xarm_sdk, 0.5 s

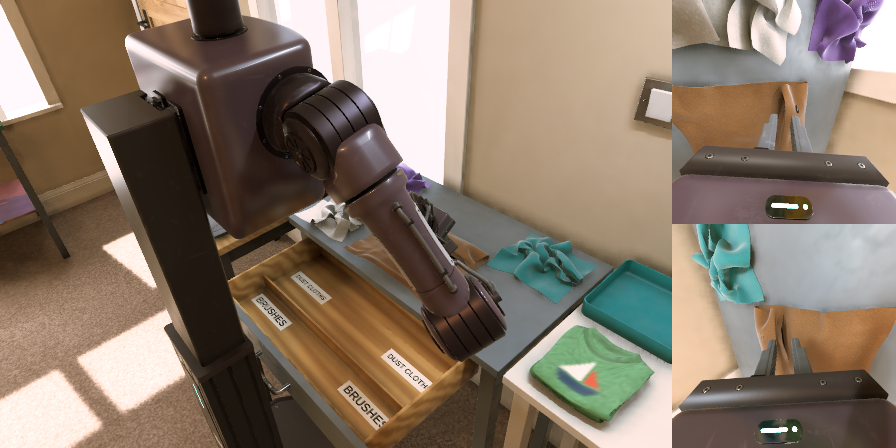R 437 -105 867, 57 0 -82, -82 1 -57, 21. L 444 88 869, 58 -1 -82, 82 0 58, 19. Base. Camera -245 -682 1613, 45 67 -59, 78 -61 -10
right.set_servo_cartesian([437.1, -105.2, 867.4, -145.1, 0.3, -90.3])
right.set_gripper_position(160)
left.set_servo_cartesian([444.4, 87.6, 868.8, 144.9, 0.4, 89.7])
left.set_gripper_position(143)
base.move(0.0, 0.0, 0.0)

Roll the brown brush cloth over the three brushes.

right.set_servo_cartesian([401.5, -101.2, 871.1, -161.2, 0.4, -90.3])
right.set_gripper_position(275)
left.set_servo_cartesian([402.1, 86.1, 872.0, 161.7, 0.0, 90.1])
left.set_gripper_position(278)
base.move(-0.1, 0.0, 0.0)
